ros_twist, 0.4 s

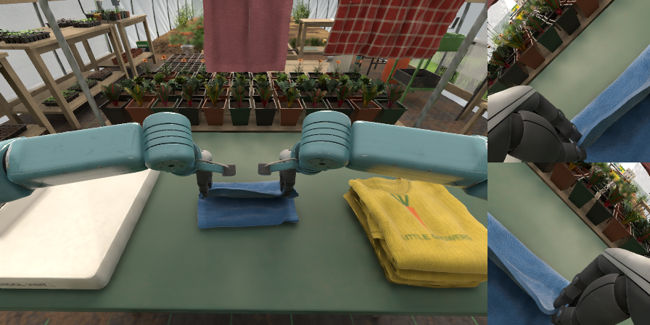R 549 -102 80, -5 0 -100, 100 0 -5, 0, tips 15 36 125, 21 50 125, 4 48 124. L 547 92 80, -5 0 -100, -100 0 5, 1, tips 16 -37 126, 22 -53 126, 5 -53 125. Base. Head 0 40. Camera 206 0 450, 77 0 -64, 0 -100 0

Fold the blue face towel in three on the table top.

right_twist: {linear: {x: 0.005, y: 0.000, z: 0.006}, angular: {x: 0.00, y: 0.00, z: 0.00}}
right_gripper: {position: 0.000}
right_thumb: {thumb_x: 0.000, thumb_y: 0.000, thumb_z: 0.000}
right_index: {index_x: 0.000, index_y: 0.000, index_z: 0.000}
right_middle: {middle_x: 0.000, middle_y: 0.000, middle_z: 0.000}
left_twist: {linear: {x: 0.006, y: -0.001, z: 0.008}, angular: {x: 0.00, y: 0.00, z: 0.00}}
left_gripper: {position: 0.000}
left_thumb: {thumb_x: 0.000, thumb_y: 0.000, thumb_z: 0.000}
left_index: {index_x: 0.000, index_y: 0.000, index_z: 0.000}
left_middle: {middle_x: 0.000, middle_y: 0.000, middle_z: 0.000}
cmd_vel: {linear: {x: 0.000, y: 0.000}, angular: {z: 0.000}}
head: {pan: 0.00, tilt: 0.00}
